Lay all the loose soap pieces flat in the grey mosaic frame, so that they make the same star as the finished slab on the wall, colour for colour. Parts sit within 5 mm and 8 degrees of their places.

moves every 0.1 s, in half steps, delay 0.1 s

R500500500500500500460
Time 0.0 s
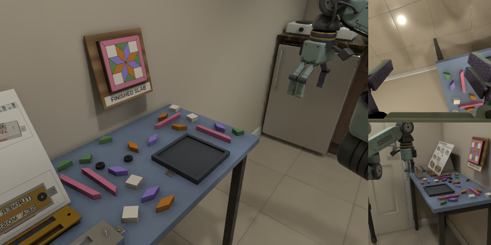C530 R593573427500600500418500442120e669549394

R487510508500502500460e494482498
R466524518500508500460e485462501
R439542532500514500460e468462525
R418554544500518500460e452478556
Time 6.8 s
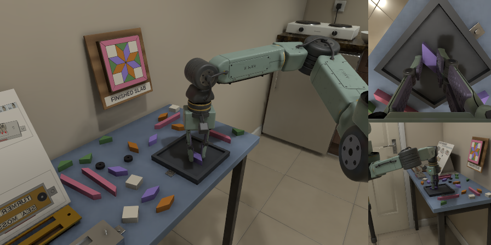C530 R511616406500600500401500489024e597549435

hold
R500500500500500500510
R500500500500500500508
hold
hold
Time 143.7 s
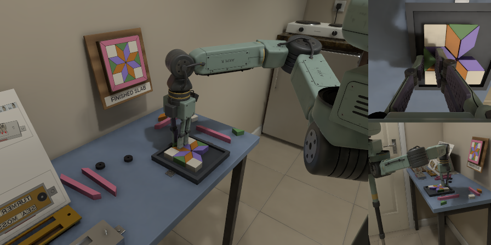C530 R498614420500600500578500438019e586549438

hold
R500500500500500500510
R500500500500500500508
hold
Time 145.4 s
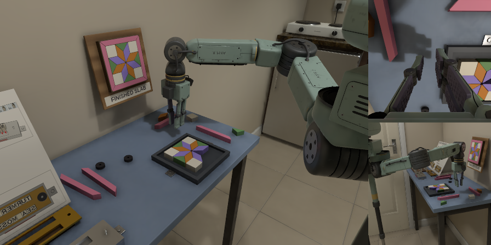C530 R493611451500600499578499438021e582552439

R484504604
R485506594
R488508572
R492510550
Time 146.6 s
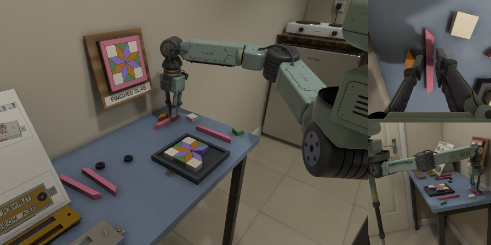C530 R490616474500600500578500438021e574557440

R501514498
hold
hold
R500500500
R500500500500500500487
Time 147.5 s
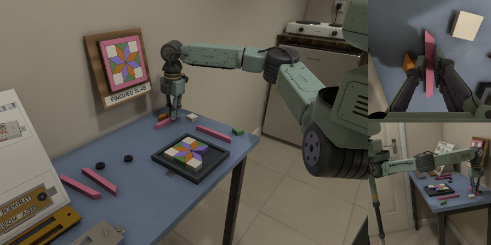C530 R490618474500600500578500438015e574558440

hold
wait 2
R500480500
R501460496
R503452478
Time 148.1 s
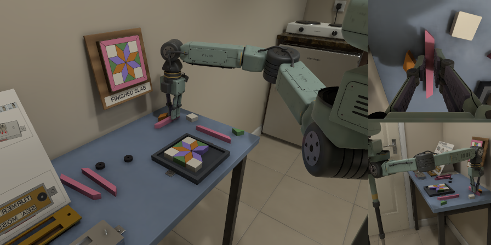C530 R490614473500600500578500438014e574556440

R508460452
R510472419e533484496
R515480391
R518490377
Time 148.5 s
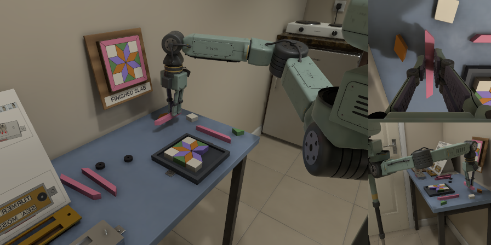C530 R493608455500600501578501438014e581552439

R520496378
R518502384
R515506391
R512508420
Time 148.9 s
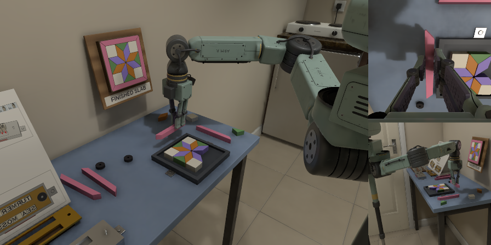C530 R496608435500600501578501438014e586549438

R508510446
R503506472
hold
hold
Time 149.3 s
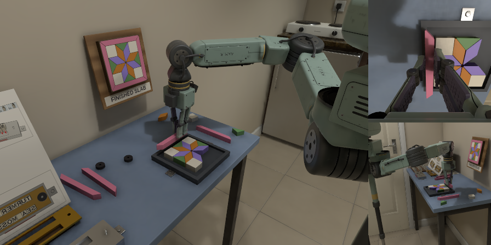C530 R497609427500600500578500438014e587548437

hold
R500502500
R500506500
R500510500
R500512500
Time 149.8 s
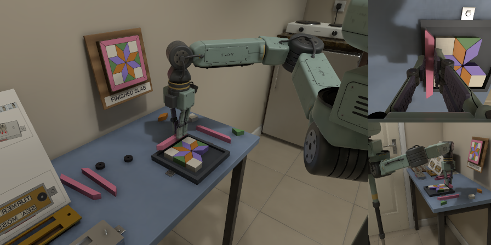C530 R497610427500600500578500438014e587549438

R500512500
R503510499e503510503
R503506497e503510503
R503508499
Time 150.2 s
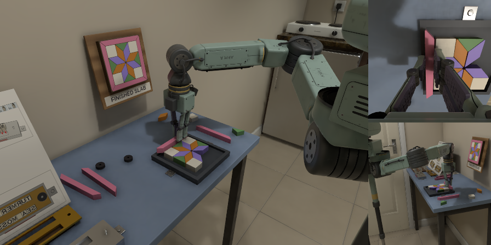C530 R497612427500600500578500438014e587550438

R502510501
R502510501
hold
hold
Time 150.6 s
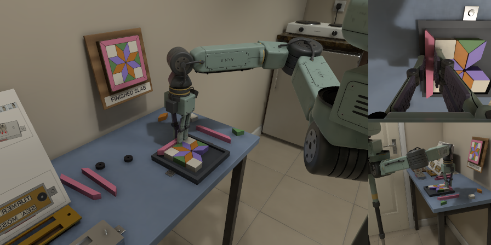C530 R498614427500600500578500438014e587551438

hold
R500500500500500500510
R500500500500500500508
hold
hold
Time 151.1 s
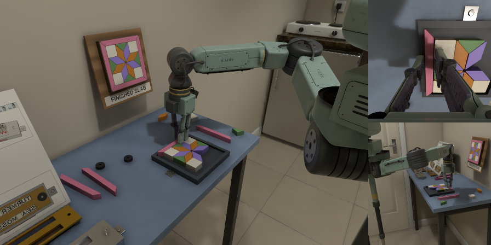C530 R498614427500600500578500438022e587551438

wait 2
R500490500500500500510
R499482504
R492482523501494503500
R486490548500488506500
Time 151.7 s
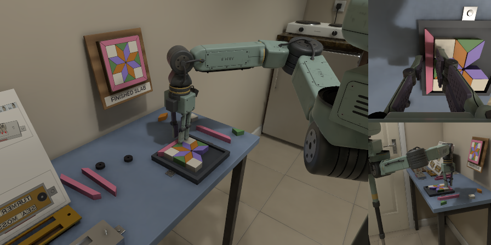C530 R497612428500600500578500438029e587550438

R479496575501480509500
R472498596503476511500
R469498604502472513500
R469500606501472515500
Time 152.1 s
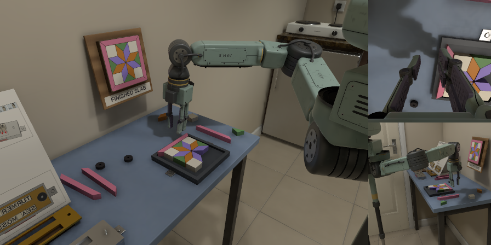C530 R493610444493600500586506450032e587555439

R469502606501472515500
R469502606501472515500
R470504602502474513500
R472508590503478511500
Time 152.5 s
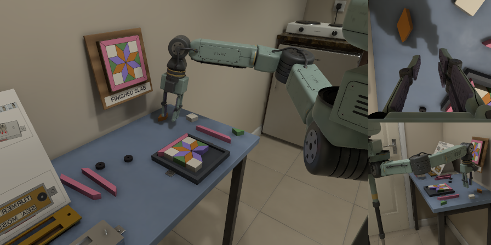C530 R486611468483598497594516470032e582561441

R480510567501484509500
R485512544502488507500
R492508523
hold
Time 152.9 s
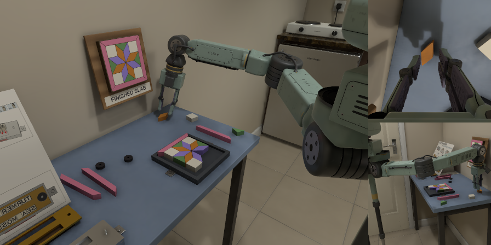C530 R483613478478598495596520479032e577564441

hold
hold
R498506499
R496512499499502502500
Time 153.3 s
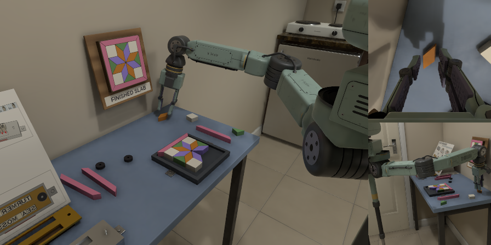C530 R483613478478598496596520479032e577564441

R492524497
R492530497
R494526498
R497514501
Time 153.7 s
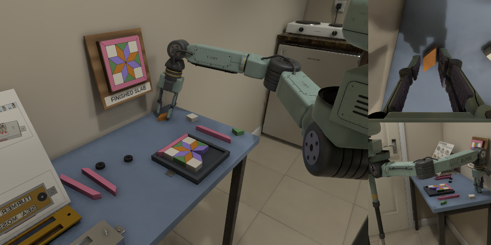C530 R482618478478597496595521478032e577567441

hold
R500502500
hold
hold
R500500500500500500487
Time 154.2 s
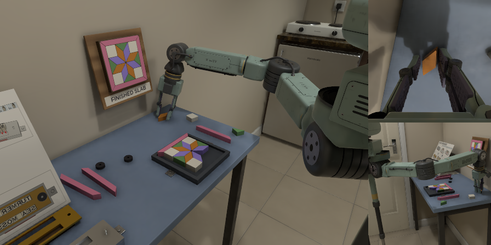C530 R481619478477597496595521478032e577567442

hold
hold
hold
hold
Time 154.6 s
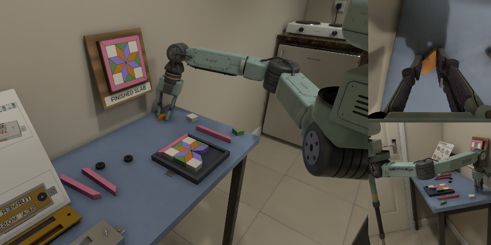C530 R481619478477597496595521478025e577567442

hold
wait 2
R508498515
R513498530
R516498535
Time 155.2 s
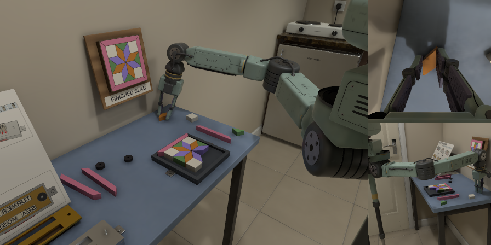C530 R483619482477597496595521478025e576567442

R510502527501500498500
R506502515
hold
hold
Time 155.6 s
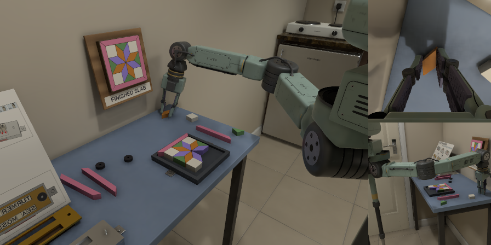C530 R484619484478598496595520478025e576567442

R500500500501500498510
R500498500501500496508
R498496499503500484500
R496494499505502472500
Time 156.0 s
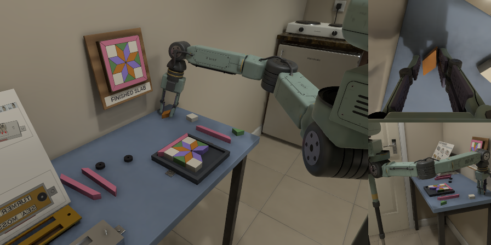C530 R484619484483598497596516478033e573565441

R492494497506502470500
R496496499504502476500
R498496499503500486500
R500498500502500494500
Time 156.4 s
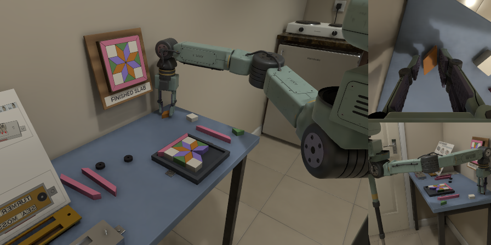C530 R483618484499600500597501477033e562562440

hold
hold
R499500502500500500483
hold
R500500500
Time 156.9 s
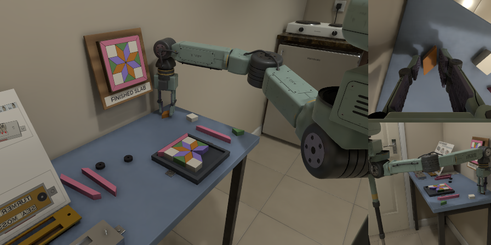C530 R483618484500600500597500477031e562561440

hold
hold
hold
hold
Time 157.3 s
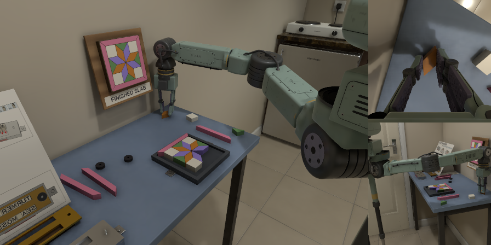C530 R483618484500600500597500477024e562561440

hold
R500480500
R503462497500498500500
R520460484500486500500
R541472467500472500500
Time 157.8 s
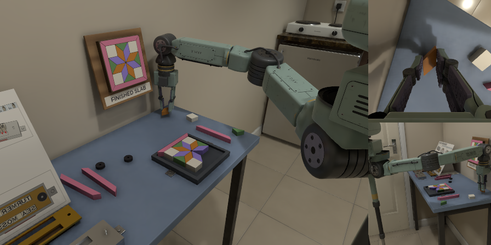C530 R485612483500600500598500481024e564558439

R562478447498454499500e587492506
R573476427498440499500e598496503
R569480414498432499500e596496498
R558486408498430499500
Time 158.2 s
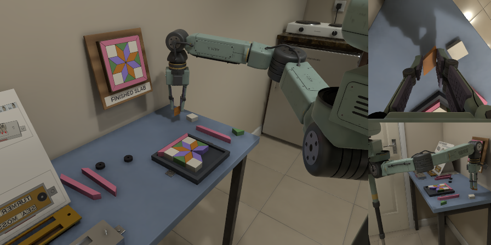C530 R499607467499600501597501525024e583557440

R545494403497428497500
R537500403497430497500
R530504398497428497500
R528506398498428499500
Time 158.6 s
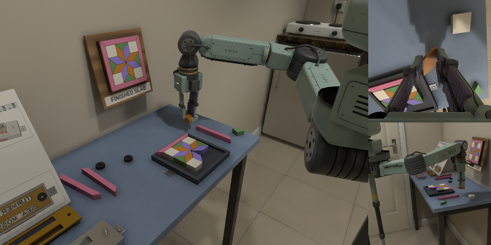C530 R506607449500600501577499564024e595557438

R525506401498430499500
R525506401498430499500
R526506399496428499500
R526506399496428499500
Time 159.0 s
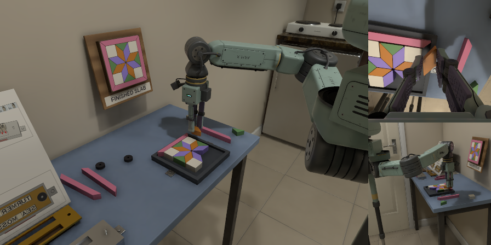C530 R512608427500600501531499595024e600559437

R524506403498432499500e506522502
R520506414498440499500
R515504436498454499500
R509502454498468499500
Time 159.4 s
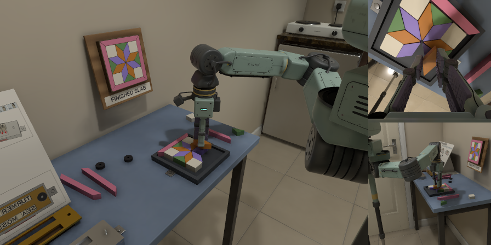C530 R515609412500600501496499600024e601562438

R504502476498482499500
R501502492
hold
hold
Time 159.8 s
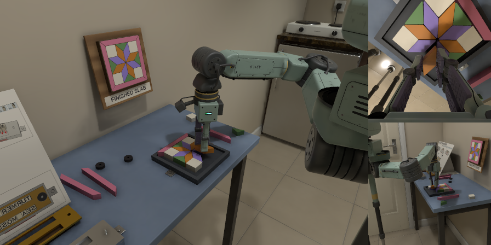C530 R516609409500600500488500599024e601562438

R500502500
R500504500
R501508498
R501510498
R500512500
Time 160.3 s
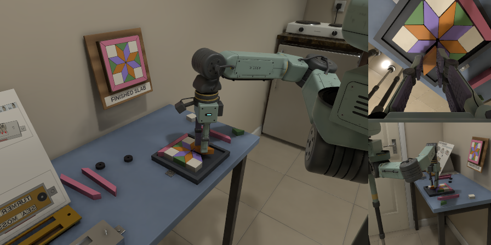C530 R516611409500600500489500599024e601563438

R500512500
R500512500
R498510499
R493508502
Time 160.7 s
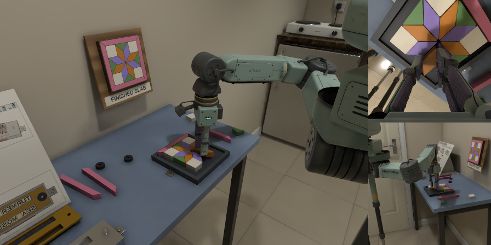C530 R516613409500600500489500599024e601564438

R491506503
R493502502
R497500501
hold
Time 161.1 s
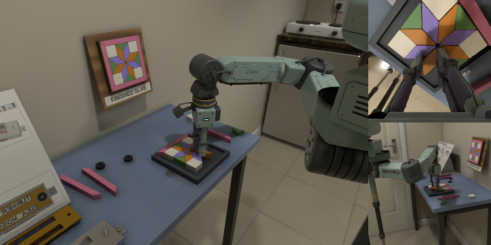C530 R515614409500600500488500599024e599564439

hold
R500500500500500500510
R500500500500500500508
hold
hold
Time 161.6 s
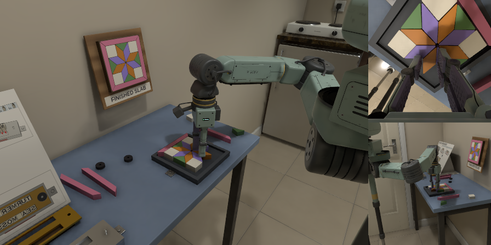C530 R515614409500600500488500599032e599564438

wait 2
R500490500500500500504
R503482503500502500500
R516482516500506500500
R534490537500512500500
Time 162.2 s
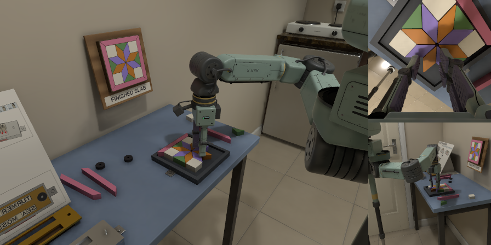C530 R515612410500600500489500599036e601563438

R554496558500520500500
R567498571500526500500e589480462
R575498578500530500500e594472453
R579498579501530498500
